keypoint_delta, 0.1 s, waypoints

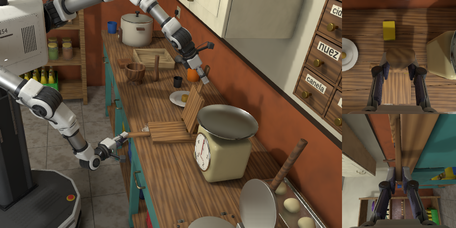R -121 908 1185, 55 -1 84, 0 100 0, 12. L 210 612 1268, 57 81 12, 20 0 -98, 32. Camera 1754, 6 54 84, 99 -10 0

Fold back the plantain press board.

R499501499500511499499488499 L501502500505499480497499520
